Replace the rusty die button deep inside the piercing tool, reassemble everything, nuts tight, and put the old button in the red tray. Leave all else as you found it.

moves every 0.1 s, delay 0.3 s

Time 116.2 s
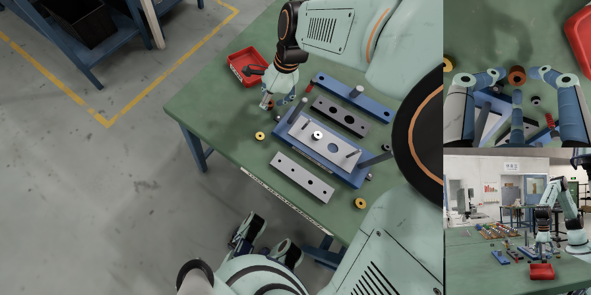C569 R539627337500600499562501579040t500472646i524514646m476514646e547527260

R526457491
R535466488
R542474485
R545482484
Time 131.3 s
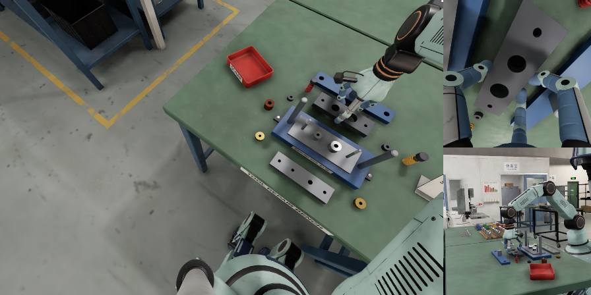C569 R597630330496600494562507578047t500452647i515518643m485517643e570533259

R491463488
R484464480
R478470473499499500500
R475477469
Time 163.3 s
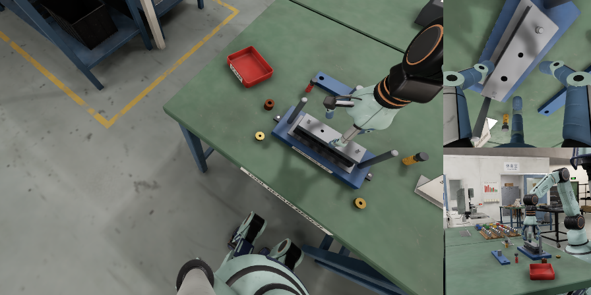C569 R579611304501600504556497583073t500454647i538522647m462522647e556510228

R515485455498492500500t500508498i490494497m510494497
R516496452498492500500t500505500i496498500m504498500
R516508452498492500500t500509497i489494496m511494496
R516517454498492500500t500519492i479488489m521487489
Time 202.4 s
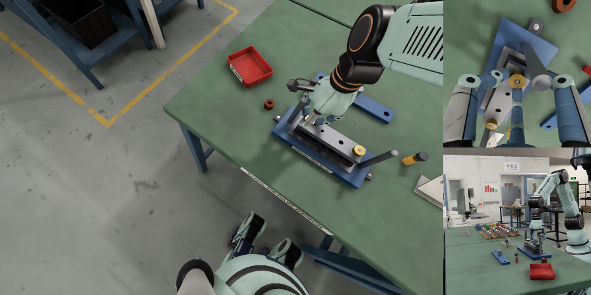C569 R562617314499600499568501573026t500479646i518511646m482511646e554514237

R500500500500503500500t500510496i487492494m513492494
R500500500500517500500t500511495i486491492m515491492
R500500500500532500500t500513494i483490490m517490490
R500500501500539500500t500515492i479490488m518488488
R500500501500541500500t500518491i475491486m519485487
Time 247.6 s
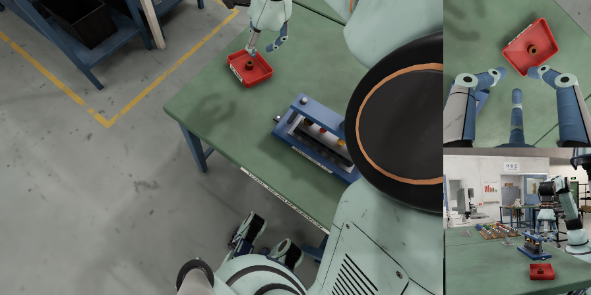C569 R526598360498599516561488578038t500473647i523513647m476513647e541530264

done
